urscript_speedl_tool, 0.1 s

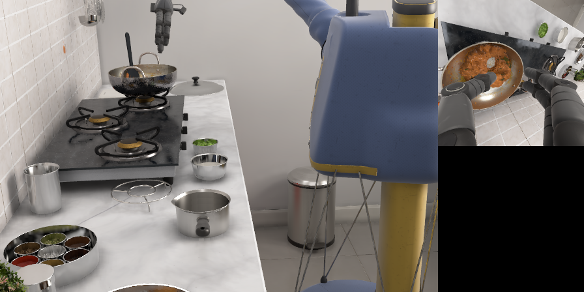R -227 342 2218, -8 86 -50, 17 -48 -86, 55, tips 0 -42 177, 15 36 178, -15 36 178. Base. Camera 658, -1 32 95, 100 4 0

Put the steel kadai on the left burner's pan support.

speedl(in_tool([0.101, -0.236, -0.078, -0.34, 0.04, 0.48]), a=5)
rq_move(175)
set_thumb([0.000, -0.063, 0.020])
set_index([0.000, 0.076, 0.020])
set_middle([0.000, 0.083, 0.020])
set_base([0.000, 0.000, 0.00])
